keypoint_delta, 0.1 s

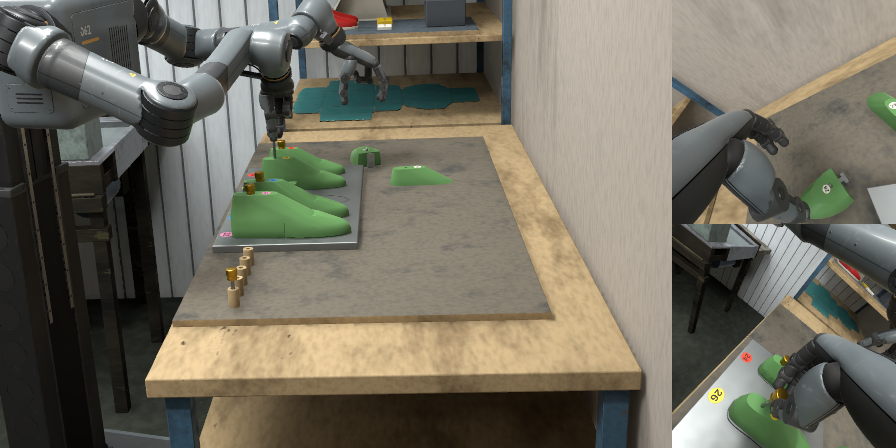R -154 485 2036, -1 100 1, 3 -1 100, 9, tips 16 31 123, 25 58 125, 6 56 125, -14 43 56. L 42 463 2256, 0 100 0, -96 0 -28, 71, tips 17 -3 124, 28 -90 125, 6 -91 125, -13 -40 67. Base. Camera 634, -1 32 95, 100 4 0

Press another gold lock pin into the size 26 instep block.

R500500500500500509499500491t502511497i499491497m500498499r500499500 L500500500504500501496500499t499499500i500500500m500501500r500500500 B500500500
